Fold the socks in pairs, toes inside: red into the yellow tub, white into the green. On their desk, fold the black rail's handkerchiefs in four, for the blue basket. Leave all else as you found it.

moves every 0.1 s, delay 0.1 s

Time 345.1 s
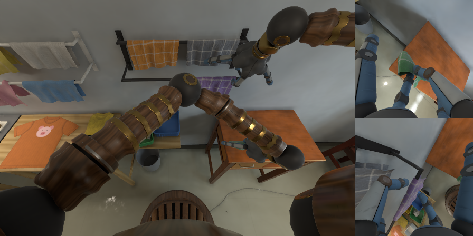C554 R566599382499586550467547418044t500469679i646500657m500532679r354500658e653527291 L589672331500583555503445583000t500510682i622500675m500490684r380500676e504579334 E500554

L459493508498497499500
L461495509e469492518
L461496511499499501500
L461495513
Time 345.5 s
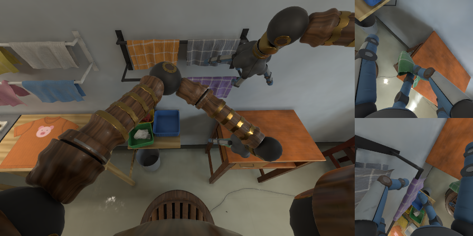C554 R566599382499586550467547418044t500469679i646500657m500532679r354500658e653527290 L572669335500585553499447585000t500510682i622500675m500490684r380500676e488575344 E500554

L461496513
L461496514499500500500
L461495516
L461496517
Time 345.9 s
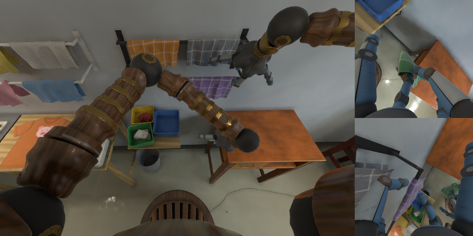C554 R566599382499586550467547418044t500469679i646500657m500532679r354500658e653527290 L555668342500585552499448585000t500510682i622500675m500490684r380500676e472572351 E500555

L462497516
L462497517499499501500e464489507
L463496518
L463497518
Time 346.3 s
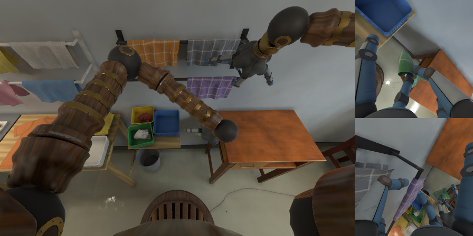C555 R566599382499586550467547418044t500469679i646500657m500532679r354500658e653527290 L539666350499586551499449586000t500510682i622500675m500490684r380500676e455568356 E500555

L463498518
L464498518
L466498518499500500500
L467498518
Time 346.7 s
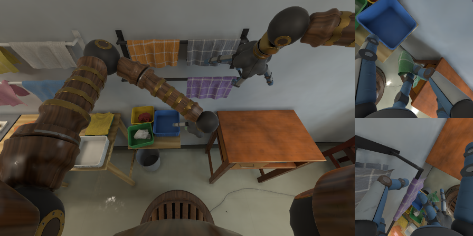C555 R566599382499586550467547418044t500469679i646500657m500532679r354500658e654527290 L524666358499586551499449586000t500510682i622500675m500490684r380500676e438564357 E500554

L467498519e465488497
L468499518
L470500518
L471501518
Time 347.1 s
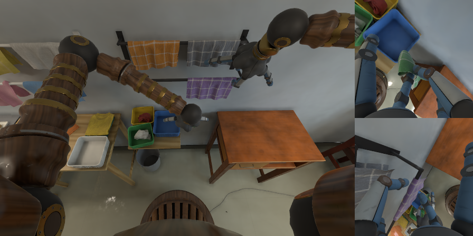C555 R567600382499586550467547418044t500469679i646500657m500532679r354500658e654527290 L510666367499587550499450587000t500510682i622500675m500490684r380500676e422561356 E500554

L472500519
L473501519
L473502519e478492493
L474502519e480492493
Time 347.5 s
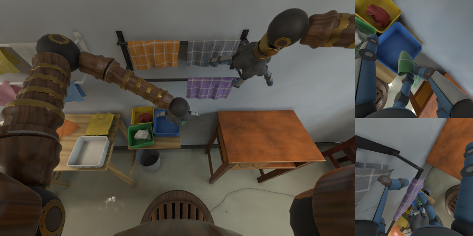C555 R567599382499586550467547418044t500469679i646500657m500532679r354500658e654527290 L499667376499587550499450587000t500510682i622500675m500490684r380500676e409558353 E500554

L476501519e480495493
L477502518e481497493
L478503518e481498493
L479502518e482501493
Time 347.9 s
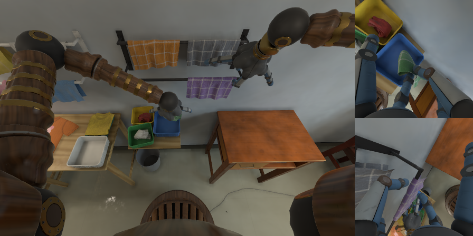C555 R567599382499586550467547418044t500469679i646500657m500532679r354500658e654527290 L489668384499587550499450587000t500510682i622500675m500490684r380500676e400554350 E500554

L480501517e486499494
L485501511
L493500504
hold
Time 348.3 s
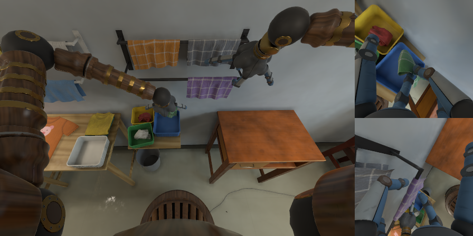C555 R567599382499586550467547418044t500469679i646500657m500532679r354500658e654527290 L482669391499587550499450587000t500510682i622500675m500490684r380500676e394554347 E500554

hold
hold
hold
L500500499
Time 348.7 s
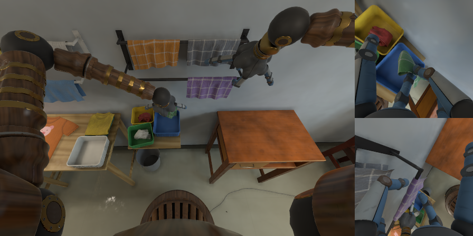C555 R567599382499586550467547418044t500469679i646500657m500532679r354500658e654527290 L482669391499586550499450586000t500510682i622500675m500490684r380500676e393554347 E500554

hold
hold
hold
hold
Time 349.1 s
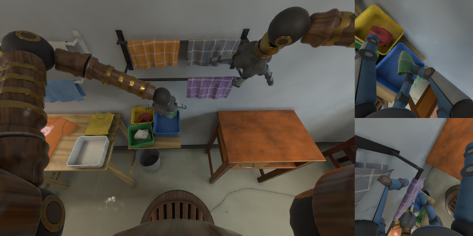C555 R567599382499586550467547418044t500469679i646500657m500532679r354500658e654527290 L482669391499586550499450586000t500510682i622500675m500490684r380500676e394554347 E500554

hold
hold
L499503504
L498506509499500500500
L498509511
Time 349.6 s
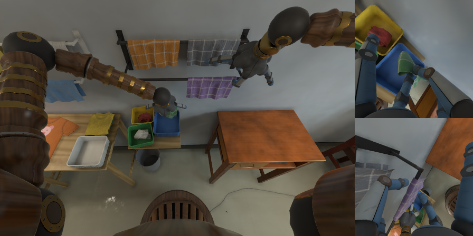C555 R567599382499586550467547418044t500469679i646500657m500532679r354500658e654527290 L482670393499587550499450587000t500510682i622500675m500490684r380500676e394554348 E500554

L498509512
L498510510
L498511509500500500500
L498512506499500500500
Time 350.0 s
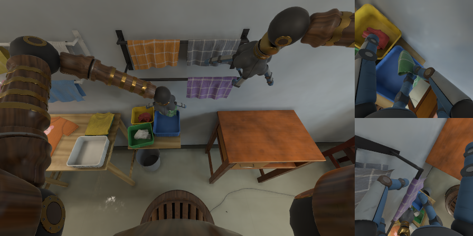C555 R567599382499586550467547418044t500469679i646500657m500532679r354500658e654527289 L482675398499587549499451587000t500510682i622500675m500490684r380500676e395558348 E500554

L499513504
L499515501e504511502
L499517499499500499500e504511502
L499518498
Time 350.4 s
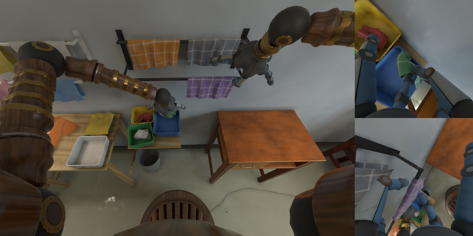C555 R567598382499586550467547418044t500469679i646500657m500532679r354500658e654527289 L481681399499588548499452588000t500510682i622500675m500490684r380500676e396561349 E500555

L499517497499500500500
L499516494
L499513492499500500500
L498511487498500500500
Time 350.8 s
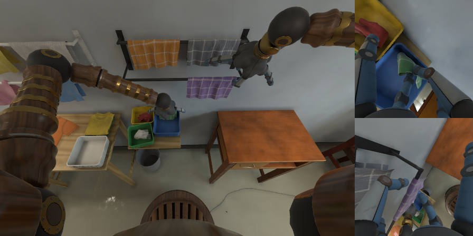C555 R567599382499586550467547418044t500469679i646500657m500532679r354500658e654527289 L481689398499589546499454589000t500510682i622500675m500490684r380500676e397567349 E500554

L498510483498500500500
L499509482e500505500
L499508483498500500500
L499507485
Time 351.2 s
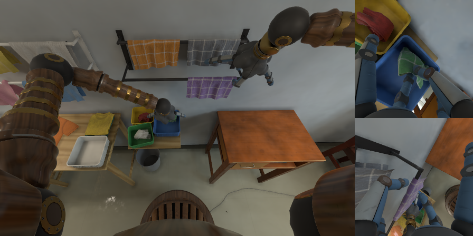C555 R567599382499586550467547418044t500469679i646500657m500532679r354500658e654527289 L481693391499590544499456590000t500510682i622500675m500490684r380500676e397571349 E500555

L499506485498500500500
L499505485
L498504485499500500500
L498504486499500500500
